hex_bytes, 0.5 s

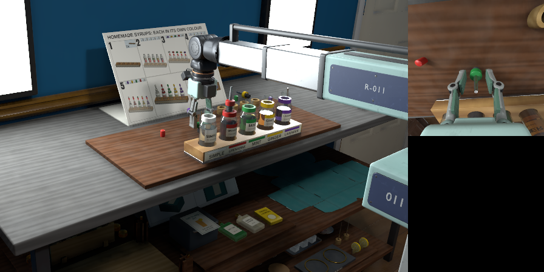R 18 541 1386, 0 100 0, 81 0 59, 41. Base. Camera 588, 2 39 92, 100 -5 0

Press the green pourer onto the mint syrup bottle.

8028007FB800800800F70800800800
